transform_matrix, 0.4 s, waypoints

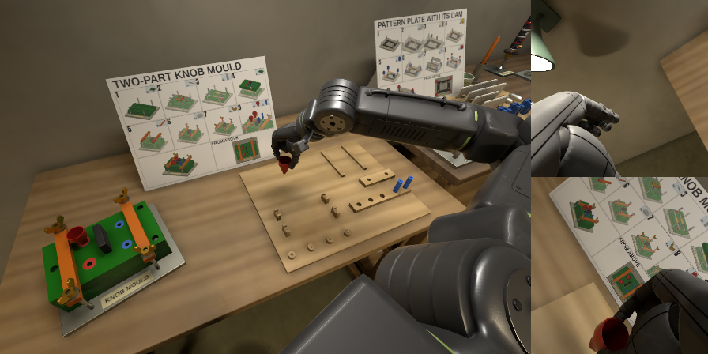R 431 -357 144, 0 -1 -100, 100 9 0, 17, tips 12 18 104, 13 57 105, 5 36 58, -8 34 51, -18 33 47. L 476 342 345, 0 0 -100, -100 0 0, 81, tips 13 10 103, 18 -89 104, 3 -90 105, -11 -90 102, -24 -88 86. Base. Head -38 46. Camera 115 -51 536, 55 -43 -72, -62 -78 0
right matrix: -0.086 0.996 -0.002 0.431 0.996 0.086 -0.012 -0.357 -0.012 -0.003 -1.000 0.144; gripper: 0.017; thumb: 0.012 0.018 0.104; index: 0.013 0.057 0.105; middle: 0.005 0.036 0.058; ring: -0.008 0.034 0.051; little: -0.018 0.033 0.047
left matrix: 0.001 -1.000 -0.002 0.476 -1.000 -0.001 0.001 0.342 -0.001 0.002 -1.000 0.345; gripper: 0.081; thumb: 0.013 0.010 0.103; index: 0.018 -0.089 0.104; middle: 0.003 -0.090 0.105; ring: -0.011 -0.090 0.102; little: -0.024 -0.088 0.086
base: 0.000 0.000 0.000
head: -0.669 0.797

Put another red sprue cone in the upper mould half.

right matrix: -0.129 0.992 0.003 0.468 0.992 0.129 -0.005 -0.218 -0.005 0.003 -1.000 0.158; gripper: 0.002; thumb: 0.014 0.024 0.103; index: 0.014 0.051 0.104; middle: 0.005 0.036 0.059; ring: -0.008 0.035 0.051; little: -0.017 0.034 0.046
left matrix: 0.001 -1.000 -0.002 0.477 -1.000 -0.001 -0.001 0.342 0.001 0.002 -1.000 0.345
